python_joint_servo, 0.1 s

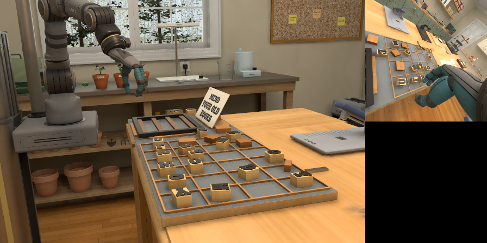R joints 84 12 22 97 0 37 -8, 292 -430 174, -1 2 -100, 55 -83 -2, 34, tips 13 18 104, 18 63 105, 3 66 105. Torso joints 533. Base. Camera 222 -1319 297, 21 95 -23, 97 -23 -4
arm.servo_j([1.472, 0.202, 0.384, 1.687, 0.006, 0.647, -0.134])
arm.gripper.move(0.034)
arm.move_thumb(0.013, 0.018, 0.104)
arm.move_index(0.018, 0.063, 0.105)
arm.move_middle(0.003, 0.066, 0.105)
torso.move(0.533)
base.move(0.000, 0.000, 0.000)

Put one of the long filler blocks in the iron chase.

arm.servo_j([0.976, 0.420, 0.100, 1.463, -0.497, 0.734, 0.766])
arm.gripper.move(0.041)
arm.move_thumb(0.013, 0.012, 0.104)
arm.move_index(0.018, 0.066, 0.105)
arm.move_middle(0.003, 0.067, 0.105)
